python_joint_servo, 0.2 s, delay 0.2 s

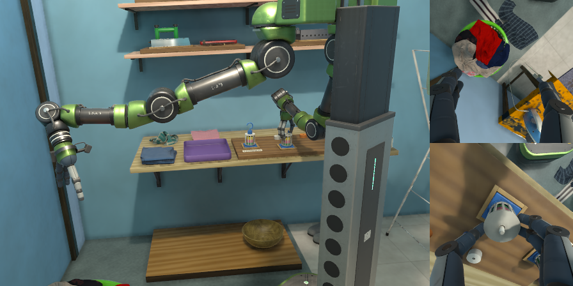R joints 18 14 99 -37 -95 -119, 515 -432 99, 0 2 -100, -3 100 2, 48, tips 0 -32 145, 12 35 146, -12 31 146. L joints 55 65 30 -36 -115 -65, 404 795 222, 0 0 -100, -100 0 0, 126, tips 0 75 145, 12 -74 147, -12 -74 147. Torso joints 619. Base. Camera -667 1106 676, 73 -62 -30, -66 -75 -4
right.servo_j([0.318, 0.238, 1.726, -0.638, -1.665, -2.081])
right.gripper.move(0.048)
right.move_thumb(0.000, -0.032, 0.145)
right.move_index(0.012, 0.035, 0.146)
right.move_middle(-0.012, 0.031, 0.146)
left.servo_j([0.968, 1.127, 0.516, -0.623, -2.003, -1.131])
left.gripper.move(0.126)
left.move_thumb(0.000, 0.075, 0.145)
left.move_index(0.012, -0.074, 0.147)
left.move_middle(-0.012, -0.074, 0.147)
torso.move(0.619)
base.move(0.000, 0.000, 0.000)

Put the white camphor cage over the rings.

right.servo_j([0.318, 0.238, 1.725, -0.637, -1.664, -2.080])
right.gripper.move(0.068)
right.move_thumb(0.000, -0.043, 0.145)
right.move_index(0.012, 0.044, 0.147)
right.move_middle(-0.012, 0.042, 0.146)
